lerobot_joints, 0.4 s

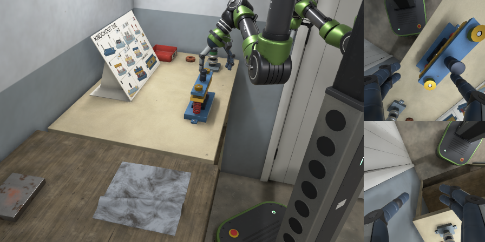R joints 3 -7 116 -32 -86 -128, 447 -300 167, 0 0 -100, -50 87 0, 60, tips 0 -39 145, 12 38 146, -12 38 146. L joints -23 -8 118 -43 -111 -96, 393 167 171, 1 0 -100, 23 97 0, 99, tips 0 61 145, 12 -55 147, -12 -55 147. Torso joints 827. Base. Camera -510 873 671, 70 -44 -56, -50 -86 4
{"right_j1.pos": 3.4, "right_j2.pos": -6.7, "right_j3.pos": 116.2, "right_j4.pos": -32.4, "right_j5.pos": -85.6, "right_j6.pos": -127.6, "right_grip.pos": 47, "right_thumb_x.pos": 0.0, "right_thumb_y.pos": -39.1, "right_thumb_z.pos": 145.1, "right_index_x.pos": 11.5, "right_index_y.pos": 37.6, "right_index_z.pos": 146.2, "right_middle_x.pos": -11.5, "right_middle_y.pos": 37.6, "right_middle_z.pos": 146.2, "left_j1.pos": -22.9, "left_j2.pos": -8.3, "left_j3.pos": 118.4, "left_j4.pos": -43.1, "left_j5.pos": -111.1, "left_j6.pos": -95.8, "left_grip.pos": 79, "left_thumb_x.pos": 0.0, "left_thumb_y.pos": 61.1, "left_thumb_z.pos": 144.5, "left_index_x.pos": 11.5, "left_index_y.pos": -55.0, "left_index_z.pos": 146.5, "left_middle_x.pos": -11.5, "left_middle_y.pos": -55.2, "left_middle_z.pos": 146.7, "t1.pos": 827.4, "forward.pos": 0.0, "left.pos": 0.0, "turn_left.pos": 0.0}

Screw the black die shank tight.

{"right_j1.pos": 3.3, "right_j2.pos": -6.7, "right_j3.pos": 116.3, "right_j4.pos": -32.4, "right_j5.pos": -85.6, "right_j6.pos": -127.6, "right_grip.pos": 48, "right_thumb_x.pos": 0.0, "right_thumb_y.pos": -39.5, "right_thumb_z.pos": 144.9, "right_index_x.pos": 11.5, "right_index_y.pos": 37.3, "right_index_z.pos": 146.4, "right_middle_x.pos": -11.5, "right_middle_y.pos": 37.3, "right_middle_z.pos": 146.4, "left_j1.pos": -24.2, "left_j2.pos": -11.8, "left_j3.pos": 121.4, "left_j4.pos": -42.7, "left_j5.pos": -111.7, "left_j6.pos": -94.6, "left_grip.pos": 70, "left_thumb_x.pos": 0.0, "left_thumb_y.pos": 50.1, "left_thumb_z.pos": 146.5, "left_index_x.pos": 11.5, "left_index_y.pos": -54.7, "left_index_z.pos": 146.3, "left_middle_x.pos": -11.5, "left_middle_y.pos": -55.6, "left_middle_z.pos": 146.7, "t1.pos": 827.4, "forward.pos": -0.1, "left.pos": -0.2, "turn_left.pos": 0.0}
